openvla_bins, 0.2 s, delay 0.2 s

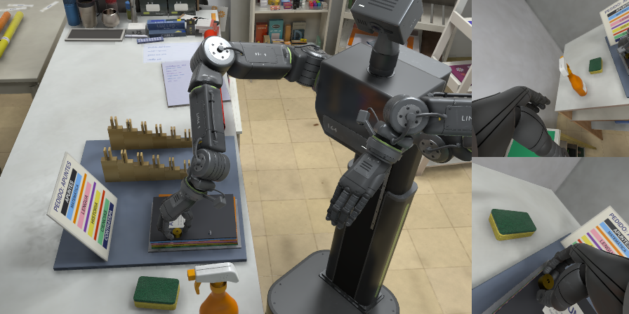R -143 182 1201, 0 75 67, -93 25 -28, 24, tips 12 21 104, 20 57 105, 5 57 104, -8 36 47, -18 35 43. L 216 92 940, -1 75 66, 75 -43 50, 81, tips 13 10 103, 18 -89 104, 3 -90 105, -11 -90 102, -24 -88 86. Base. Camera 990, 1 -75 -66

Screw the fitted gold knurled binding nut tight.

128 128 128 128 73 80 82 128 128 128 128 129 128 128 128 128 128 127 130 128 128 129 128 128 128 128 128 128 255 128 128 128 128 128 128 128 128 128 128 128 128 128 128 128 128 128 128
